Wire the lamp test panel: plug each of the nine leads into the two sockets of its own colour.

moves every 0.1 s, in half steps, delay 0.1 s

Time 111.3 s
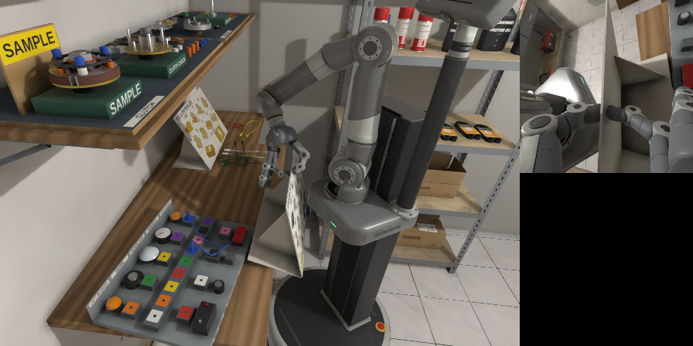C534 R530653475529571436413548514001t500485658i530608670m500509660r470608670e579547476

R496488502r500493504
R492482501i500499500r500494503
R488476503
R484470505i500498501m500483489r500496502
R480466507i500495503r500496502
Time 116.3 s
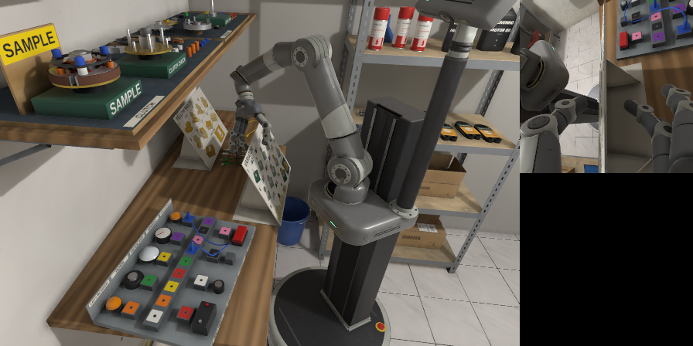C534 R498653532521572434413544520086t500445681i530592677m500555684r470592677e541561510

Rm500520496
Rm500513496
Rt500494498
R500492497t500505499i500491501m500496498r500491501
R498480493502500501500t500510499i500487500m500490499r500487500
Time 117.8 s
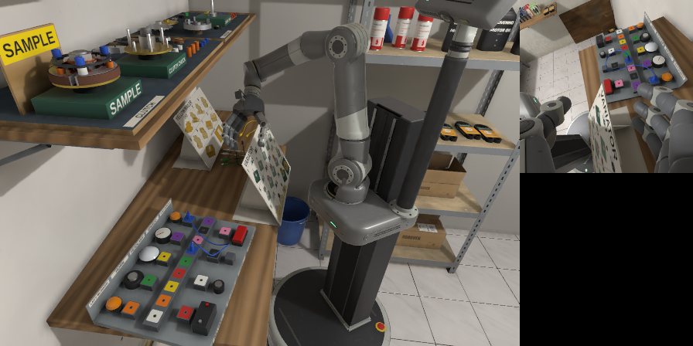C534 R487635496486569429413526543092t500435676i530552678m500551678r470552678e566548486

R462512424519506504500t500511500i500488500m500488500r500488500
R459522427522502504500t500511500i500495500m500495500r500495500
R457532430523500502500t500511500i500495500m500495500r500495500
R457538433525500504500t500511500i500496500m500497500r500496500
R455542434524498505500t500512500
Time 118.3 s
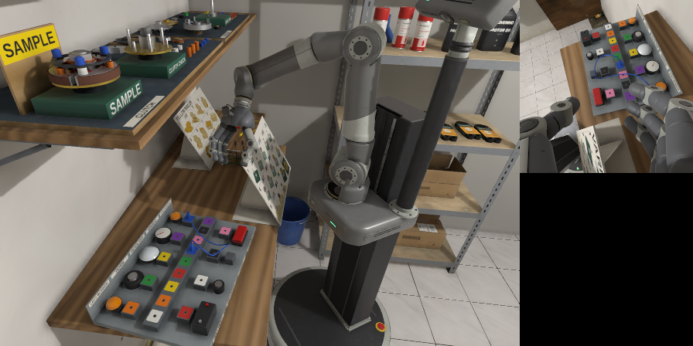C534 R476642476482582445414514548068t500449676i530541678m500540678r470541678e572547479

R456544432524498505500t500504500m500498500
R456546432524498505500t500516497i500490498m500491498r500490498
R454544431521496506500t500505500i500499500m500499500r500499500
R455542429518496506500t500513498i500494499m500494499r500495499
R455542429518496506500t500498501i500504501m500504501r500505501
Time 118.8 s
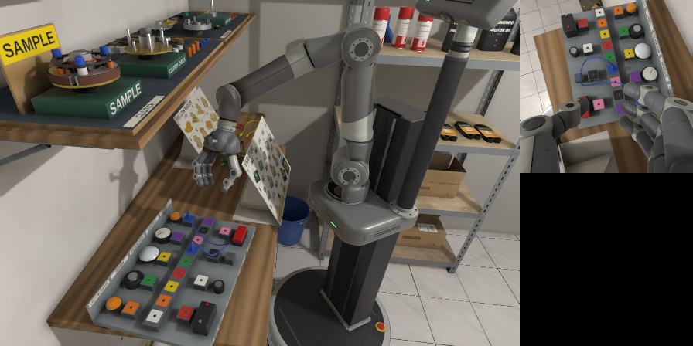C534 R465653459480589460412502547050t500461675i530535677m500535677r470535677e568548477

R457540428518496506500
R455538426518494503500
R455538424519492502500
R455538424522492501500
R456536425524490498500
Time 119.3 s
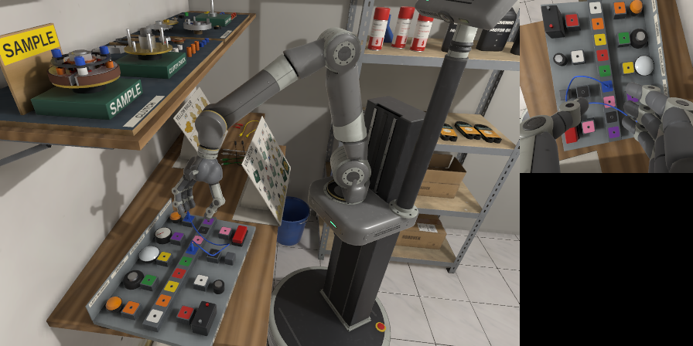C534 R453665438480595475409492542055t500460676i530538678m500538678r470539678e553550475

R458538429526488495500
R463542440529486492500
R472546451528486486500
R481548468520488483500
R491554486510490483500
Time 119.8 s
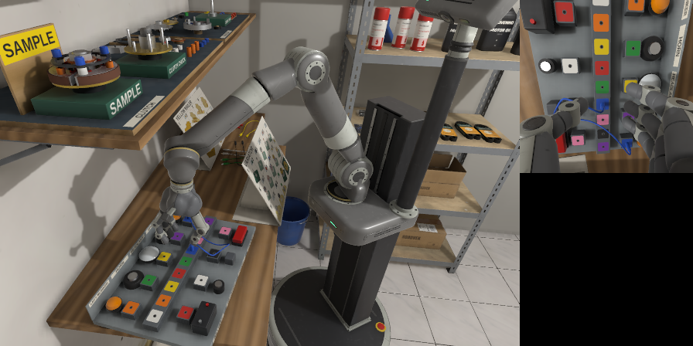C534 R444676422492600498404493528055t500460676i530538678m500538678r470539678e531560463

R498554496504492485500e451536496
R498548496
R498534493
hold
R500502500
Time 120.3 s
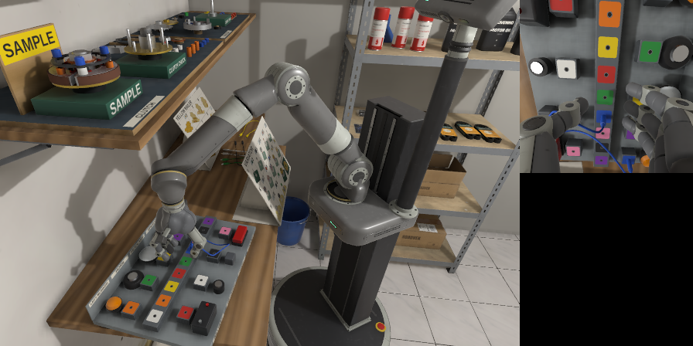C534 R443688420500600501403500524055t500460676i530538678m500538678r470539678e519569459

hold
hold
R500522500t500502500i500499500m500499500r500499500
R500546500t500510498i500495499m500495499r500495499
R500552500t500504500i500498500m500498500r500498500
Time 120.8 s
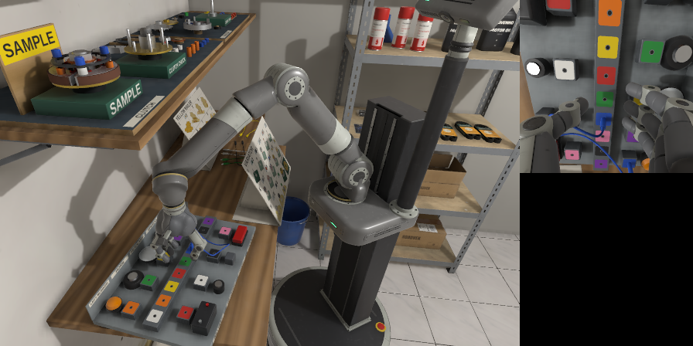C534 R443692420500600500403500524054t500460676i530538678m500538678r470538678e518570459

R501546498t500512498i500493499m500493499r500493499
R503536500t500498501i500500501m500500501r500500501
R503528500i500501500
R499518502499502502500t500494501r500502500
R497512500r500501500
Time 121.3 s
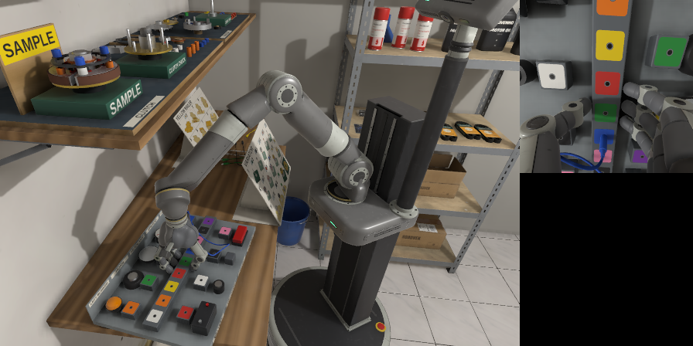C534 R443703420500600500403500524047t500464676i530535678m500534678r470534678e513574457

Rt500498500
Rm500502500
hold
Rm500503500r500503500
Rt500504500i500496500m500497500r500497500
Rt500505500m500496500r500496500
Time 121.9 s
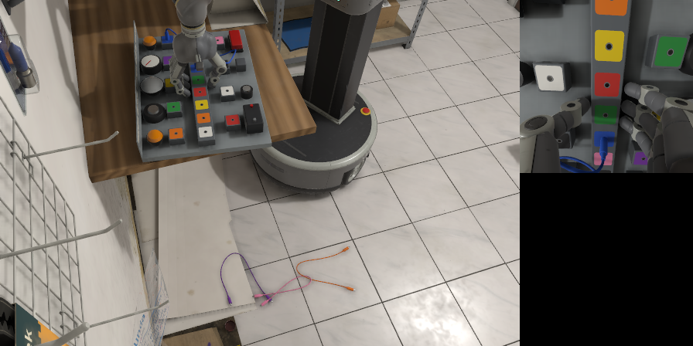C555 R461728479499600500401499483048t500462676i530536678m500534678r470534678e510599542

Ri500496500
Rt500501500i500496500m500495500r500496500
Rt500499500i500496500m500496500r500496500
Ri500496500m500501500r500501500
Ri500496500m500501500
